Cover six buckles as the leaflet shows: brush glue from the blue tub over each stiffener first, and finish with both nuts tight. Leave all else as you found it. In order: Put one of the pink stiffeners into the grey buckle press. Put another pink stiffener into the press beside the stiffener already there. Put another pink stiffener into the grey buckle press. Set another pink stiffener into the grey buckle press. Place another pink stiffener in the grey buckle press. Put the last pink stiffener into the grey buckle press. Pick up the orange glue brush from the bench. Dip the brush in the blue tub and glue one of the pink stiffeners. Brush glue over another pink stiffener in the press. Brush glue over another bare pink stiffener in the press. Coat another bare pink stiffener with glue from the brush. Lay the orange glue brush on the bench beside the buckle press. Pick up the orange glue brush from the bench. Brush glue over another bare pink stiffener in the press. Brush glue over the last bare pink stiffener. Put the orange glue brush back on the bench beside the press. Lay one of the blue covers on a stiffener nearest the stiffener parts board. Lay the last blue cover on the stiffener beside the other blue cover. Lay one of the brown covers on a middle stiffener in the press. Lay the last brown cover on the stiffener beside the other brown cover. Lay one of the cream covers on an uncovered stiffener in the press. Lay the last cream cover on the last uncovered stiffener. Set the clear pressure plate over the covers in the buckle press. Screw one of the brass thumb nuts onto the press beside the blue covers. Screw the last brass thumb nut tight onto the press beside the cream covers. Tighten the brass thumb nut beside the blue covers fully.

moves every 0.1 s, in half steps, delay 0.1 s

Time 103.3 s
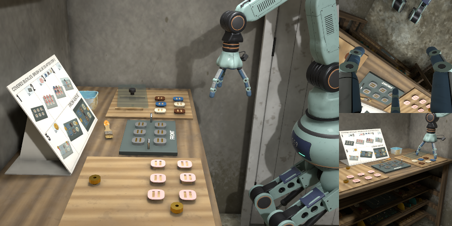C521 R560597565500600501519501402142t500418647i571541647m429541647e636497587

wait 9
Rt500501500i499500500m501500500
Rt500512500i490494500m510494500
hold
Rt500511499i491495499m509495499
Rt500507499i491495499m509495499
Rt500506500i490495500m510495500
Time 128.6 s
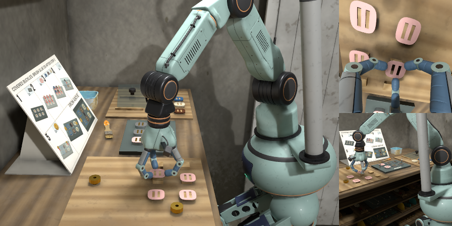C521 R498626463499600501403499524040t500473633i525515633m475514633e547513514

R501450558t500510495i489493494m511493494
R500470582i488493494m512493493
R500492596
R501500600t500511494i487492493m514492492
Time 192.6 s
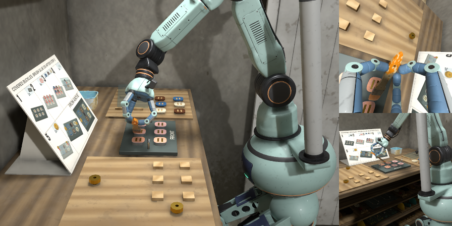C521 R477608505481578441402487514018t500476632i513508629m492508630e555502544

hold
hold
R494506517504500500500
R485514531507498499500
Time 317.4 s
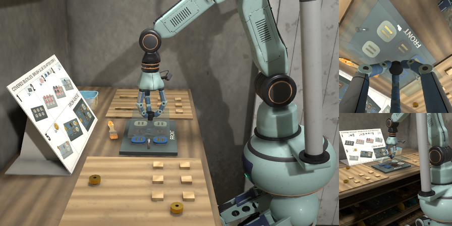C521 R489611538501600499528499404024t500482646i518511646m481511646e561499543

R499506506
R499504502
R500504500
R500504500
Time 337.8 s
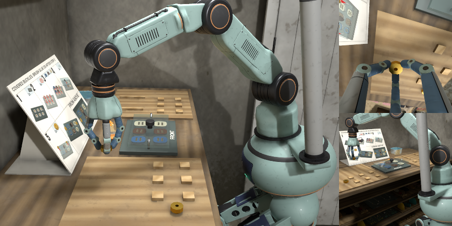C521 R463610471500600499597500475026t500480646i519511646m482511646e533525514

R561500589500480500500
R561500589502478501500
R559500589503480499500
R558500588501482498500
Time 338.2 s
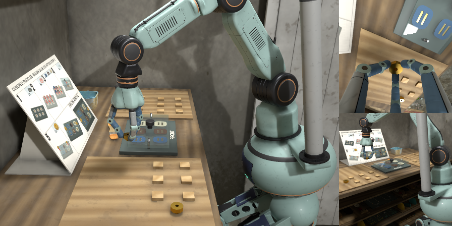C521 R477610491500600500600500491026t500480646i519511646m482511646e545510527

R551500578501482498500
R543498563501486498500
R531498546502490501500i488491494
R522500533502492501500
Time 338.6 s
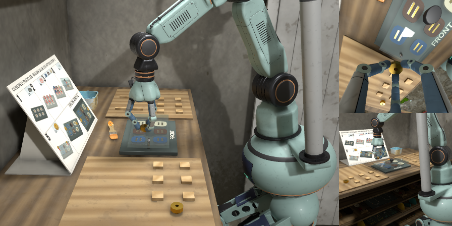C521 R487610507501600500600499503026t500480646i519511646m482511646e555503535

R512500517
hold
hold
hold
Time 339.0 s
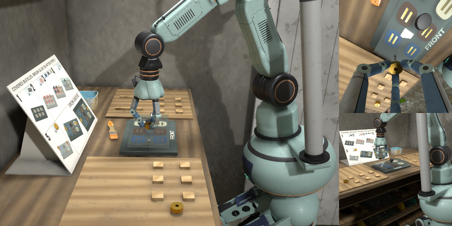C521 R489610510500600500600500505026t500480646i519511646m482511646e559501537

R498516499
R499530497
R499532497499500497500
R498528499
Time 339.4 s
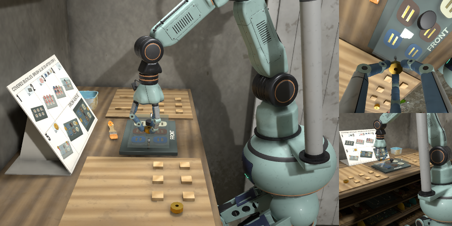C521 R489614510501600500600499505026t500480646i519511646m482511646e557502536

R498522499
R501516498
R500514500
R500512500
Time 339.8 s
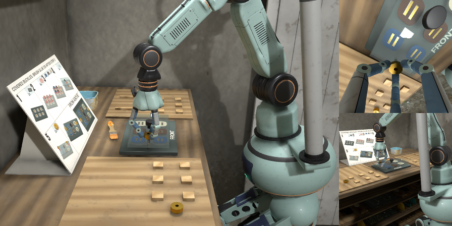C521 R489619510501600500600499505026t500480646i519511646m482511646e554503535

R500508500
hold
hold
R499500502500506500500
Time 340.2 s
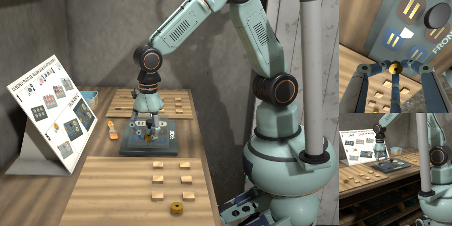C521 R489620510502600500600498505026t500480646i519511646m482511646e553504535

R499500502500534500500
R499500502502564501500m511492495
R499502502503586499500
R500502500501600498500
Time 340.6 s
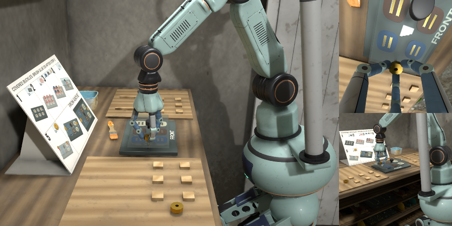C521 R489620510501600500596499473026t500480646i519511646m482511646e553504535

R499502502501606498500
R499502502503604499500
R498500499503604499500
R498502499503604499500
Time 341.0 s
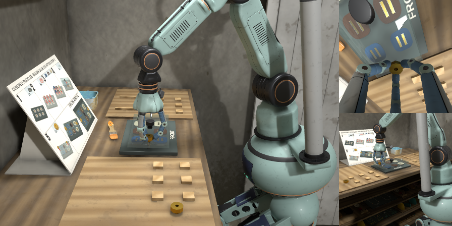C521 R489620510501600500549499413026t500480646i519510646m482511646e553504535

R499502502501604498500
R499502502501604498500m509492495
R498502499503604499500
R498502499503604499500
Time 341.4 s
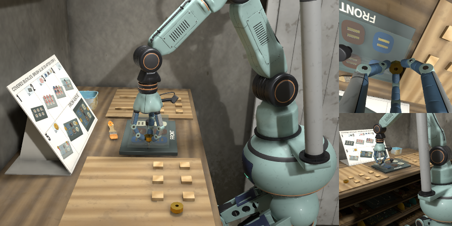C521 R489620510502600500473500404026t500480646i520510646m483511646e553504535

R498502499502604501500i486493493m508492495
R500500500502604501500
R500500500501604498500
R497502501501602498500
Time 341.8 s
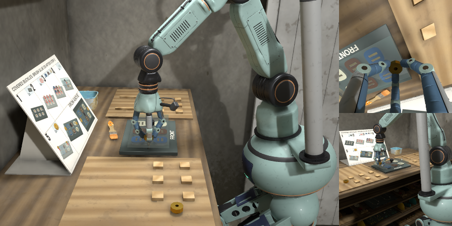C521 R489620510502600500413501451026t500479646i519510646m482510645e553504535

R497502501501604498500
R498502499502604501500
R498500499502604501500i487494494m508494496
R498500499503604499500
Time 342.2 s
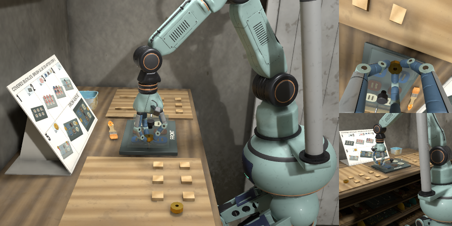C521 R489620510502600500404502526026t500478647i519509645m482509645e553504535

R497502501501604498500
R497502501500604500500
R499502502502604501500t501512495i489494495m510495496
R499502502503604499500
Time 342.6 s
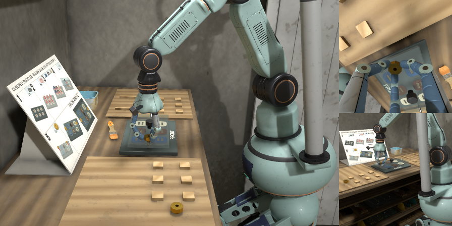C521 R489620510502600499451502587026t500478647i518510645m481509645e553504535

R498502499503604499500
R497502501503604499500
R499502502503602499500i490492495m511494495
R499502502503604499500
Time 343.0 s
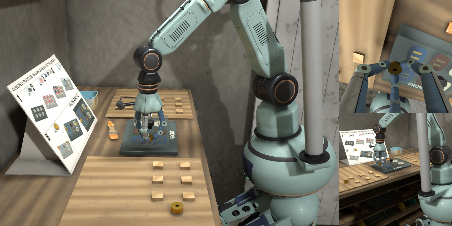C521 R489620510502600500527500596026t500479646i517511645m480509646e553504535

R497502501502606501500
R498502499502596501500
R500500500500560500500
R499502502500522500500
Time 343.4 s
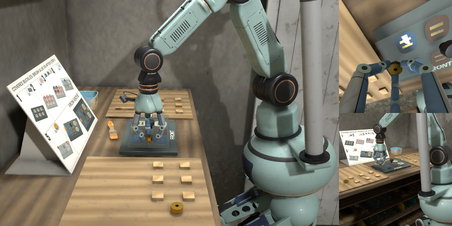C521 R489620510501600500584499555026t500480646i518511646m481510646e553504535

hold
hold
R500500500500500500500
hold
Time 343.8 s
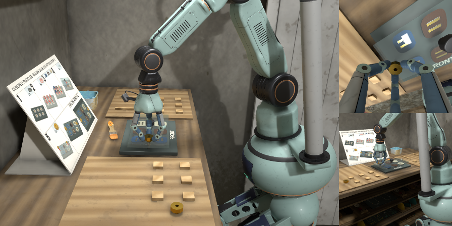C521 R489620510501600499586500550026t500480646i518511646m481510646e553504535

hold
hold
R499500502500496500500t500509496i492492496m510495496
R497502501501486498500t500504498i496497498m504498498
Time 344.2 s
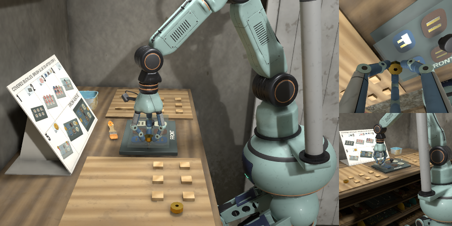C521 R489620510501600499586500551026t500479646i518511646m481510646e553504535

R497502501500450500500t500499500i501500500m499500500
R500502500499410502500t500497500i503501500m498502500
R500502500499390502500t500496500i504501500m498502500
R500500500499388502500
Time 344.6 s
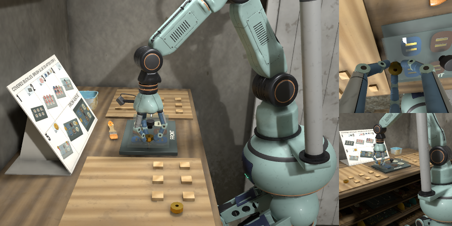C521 R489621510501600500554500584031t500477646i520511646m478510646e553504535

R500500500499388502500i501501500
R500500500499388502500t500498500i501501500m500501500
R500500500499388502500
R500500500500388500500i501501501
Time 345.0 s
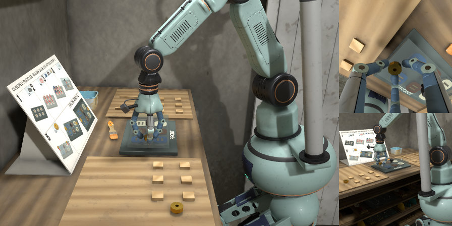C521 R489621510500600500472500596035t500474646i522513646m477512646e553504535

R500500500500386500500m500501501
R500500500499386502500
R499500502499388502500
R499500502499390502500
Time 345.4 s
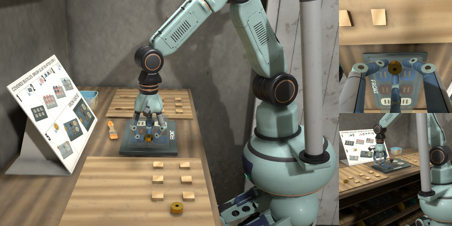C521 R489621510500600500409500542037t500474646i523514647m477513647e553504535

R500500500497388501500
R500500500500386500500
R500500500499388502500
R501500498499388502500
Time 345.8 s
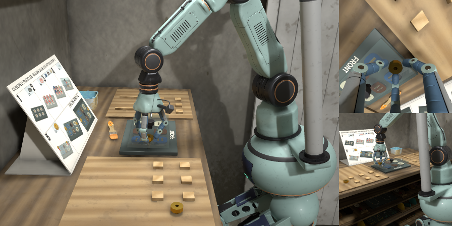C521 R489621510500600499409500459037t500474646i523514647m477513647e553504535

R500500500499388502500
R500500500500388500500
R500500500500388500500
R500500500499388502500
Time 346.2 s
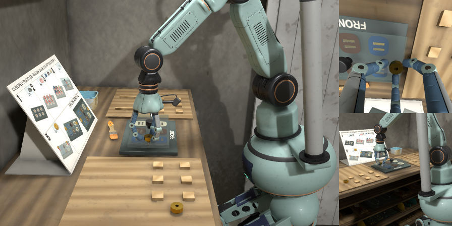C521 R489621510501600499469499405037t500474646i523514647m477513647e553504535

R500500500499386502500
R500500500499388502500
R500500500499388502500
R500500500499388502500
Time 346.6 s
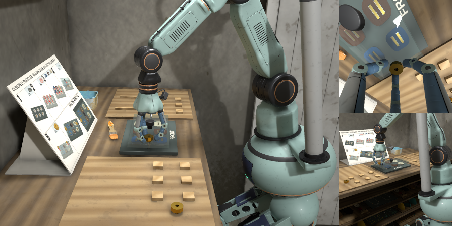C521 R489621510501600499552499415037t500474646i523514647m477513647e553504535

R500500500499390502500
R500500500499386502500
R500500500499386502500
R500500500499396502500
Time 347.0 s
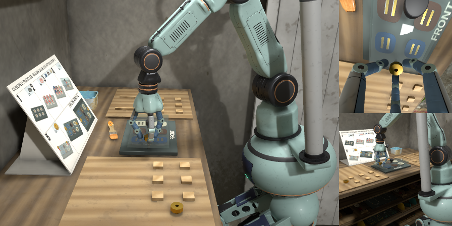C521 R489621510501600499599499483037t500474646i523514647m477513647e553504535

R500500500500436500500
R500500500500476500500
hold
hold
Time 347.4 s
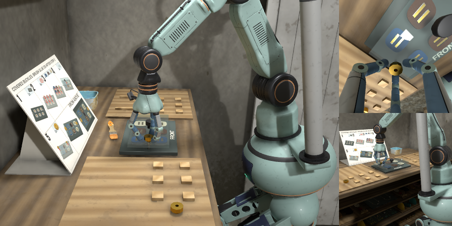C521 R489621510501600500598499522037t500474646i523514647m477513647e553504535

R501498498500502500500t500504501i495497500m505497500
R501498498500504500500
R503498499500512500500t500504501i495497500m505497500
R503498499500526500500t500506500i498498500m501499500
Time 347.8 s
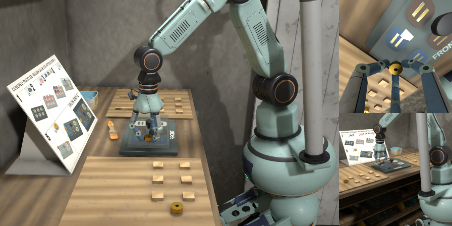C521 R489620510501600500598499520030t500477647i520512647m480511647e553504535

R501498498501560498500t500506499i499500499m501500499
R501500498501592498500t500503499i494498498m505497498
R501500498503608499500t500507497i488495495m511494495
R502500501503612499500t500510495i482492492m515491493
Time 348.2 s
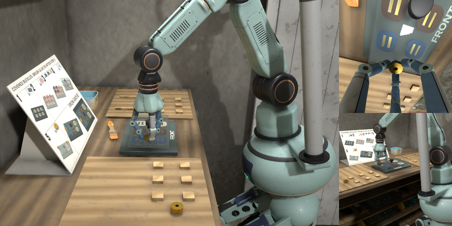C521 R489620509501600499595499468028t500479647i521510647m482511647e553504535

R500500500501612498500t500512494
R500500500501610498500
R501500498501610498500i483493492m515493493
R501498498503612499500
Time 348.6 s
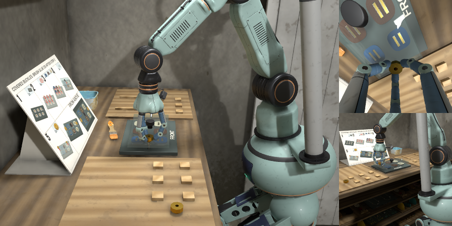C521 R489620510501600499540499408026t500480647i519509647m482510647e553504535

R501498498503612499500
R501498498501610498500
R501498498501610498500
R501498498501612498500
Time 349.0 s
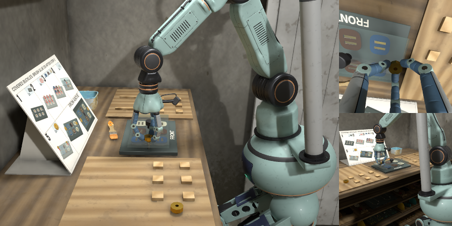C521 R489620510501600500458500409026t500479647i519509647m482509647e553504535

R501498498501612498500
R501498498501612498500
R501498498503612499500
R501498498503610499500
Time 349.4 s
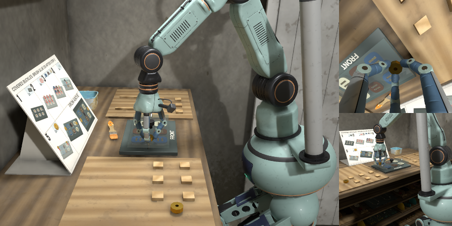C521 R490620510501600500404501471026t500479647i519509647m482509647e553504535

R501498498501610498500
R500498500501610498500
R500498500501612498500
R500498500500612500500i483494492m516494493
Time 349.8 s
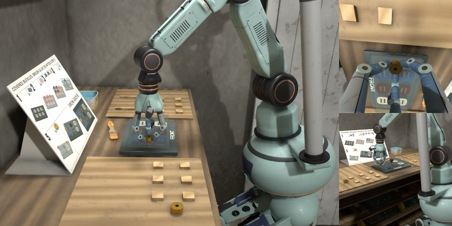C521 R490620510502600500414501551026t500480646i519510647m482510647e553504535

R500498500502610501500
R501498498503610499500
R500498500501612498500
R500498500501612498500
